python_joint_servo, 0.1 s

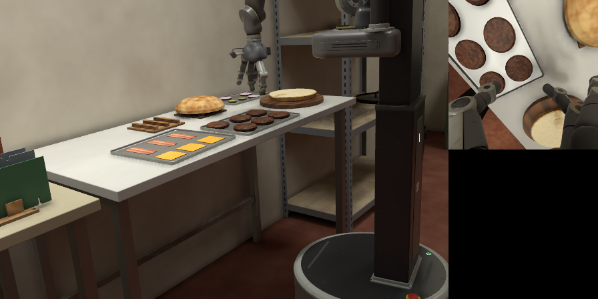R joints -25 30 -23 133 25 27 10, 441 28 961, -1 1 -100, 75 -66 -1, 85, tips 0 -57 176, 30 124 157, 0 51 178, -30 119 162. Torso joints 884. Base. Camera -424 1677 1252, 51 -81 -28, -86 -51 -8
arm.servo_j([-0.439, 0.517, -0.405, 2.318, 0.430, 0.466, 0.171])
arm.gripper.move(0.085)
arm.move_thumb(0.000, -0.057, 0.176)
arm.move_index(0.030, 0.124, 0.157)
arm.move_middle(0.000, 0.051, 0.178)
arm.move_ring(-0.030, 0.119, 0.162)
torso.move(0.884)
base.move(0.000, 0.000, 0.000)

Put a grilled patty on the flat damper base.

arm.servo_j([-0.483, 0.553, -0.408, 2.320, 0.522, 0.428, 0.303])
arm.gripper.move(0.088)
arm.move_thumb(0.000, -0.056, 0.175)
arm.move_index(0.030, 0.125, 0.157)
arm.move_middle(0.000, 0.055, 0.178)
arm.move_ring(-0.030, 0.124, 0.158)
